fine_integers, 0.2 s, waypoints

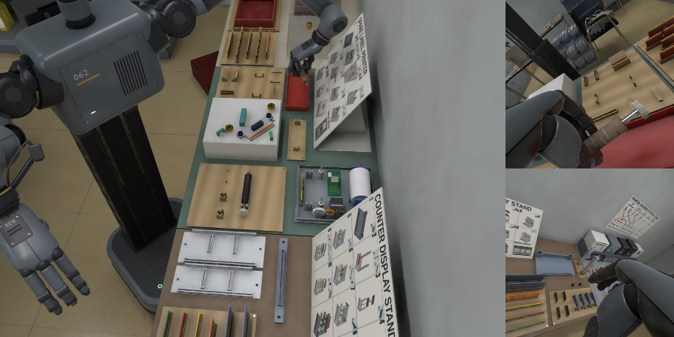R 538 -318 477, 0 0 -100, 100 0 0, 96, tips 17 -13 122, 29 106 123, 6 107 125, -18 107 121. L 133 662 118, 2 2 -100, 50 86 3, 17, tips 16 -30 124, 25 -63 125, 6 -63 125, -13 -42 57. Base. Camera 1017 -272 1125, -50 39 -77, 65 76 -5
53794,-31821,47696,-22207,-22221,-7,9600,1683,-1271,12193,2906,10596,12350,560,10700,12461,-1797,10679,12108,13264,66247,11805,8122,30198,447,1653,1623,-2963,12378,2492,-6254,12452,560,-6277,12451,-1347,-4203,5723,0,0,0

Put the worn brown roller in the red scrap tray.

53855,-31902,47649,-22214,-22215,4,9600,1682,-1267,12195,2905,10594,12351,560,10698,12462,-1797,10676,12109,12998,66596,8788,7669,30369,501,160,1859,-5004,11717,2395,-5204,12094,560,-5266,12050,-1323,-4124,5767,1,1,-3
